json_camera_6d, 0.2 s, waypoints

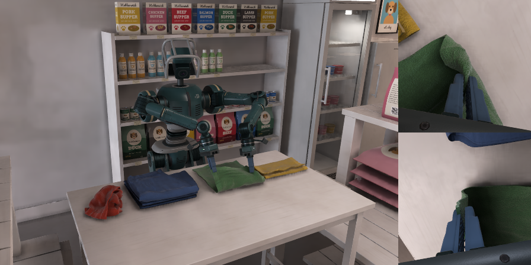R 69 177 1681, 24 97 -1, -42 11 90, 4. L 262 186 1760, 14 99 -3, -34 2 -94, 6. Base. Camera 1723, 1 -95 -33
{"right": {"position": [0.069, 0.177, 1.681], "rotation": [-0.876, 0.215, -0.431, -0.417, 0.109, 0.902], "gripper": 0.004}, "left": {"position": [0.262, 0.186, 1.760], "rotation": [0.930, -0.142, -0.338, -0.339, 0.016, -0.940], "gripper": 0.006}, "base": [0.000, 0.000, 0.000]}

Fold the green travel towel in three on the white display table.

{"right": {"position": [0.061, 0.182, 1.701], "rotation": [-0.875, 0.218, -0.431, -0.413, 0.126, 0.902], "gripper": 0.006}, "left": {"position": [0.258, 0.187, 1.772], "rotation": [0.931, -0.141, -0.337, -0.338, 0.017, -0.941], "gripper": 0.007}, "base": [0.000, 0.000, 0.000]}
